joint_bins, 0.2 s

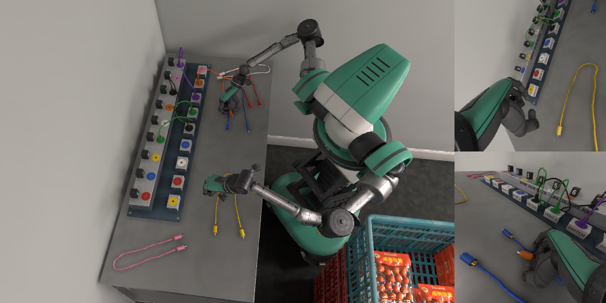R joints 87 131 -102 121 129 -31 -19, 312 -462 -1, 11 46 -88, 98 -21 1, 12, tips 17 28 106, 18 66 108, 6 43 74, -10 40 66, -22 39 60. L joints 100 17 -70 74 81 -69 -21, 622 -49 176, 25 8 -96, -31 95 0, 11, tips 18 -28 106, 18 -65 108, 6 -44 74, -10 -40 66, -22 -39 60. Torso joints 192. Base. Camera 846 467 1412, -25 -45 -86, -86 51 -2

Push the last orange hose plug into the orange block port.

128 128 128 128 128 128 128 24 128 131 129 128 126 128 128 128 128 128 128 128 128 128 128 128 128 128 128 128 128 128 31 128 128 128 128 128 128 128 128 128 128 128 128 128 128 128 128 128 128 128
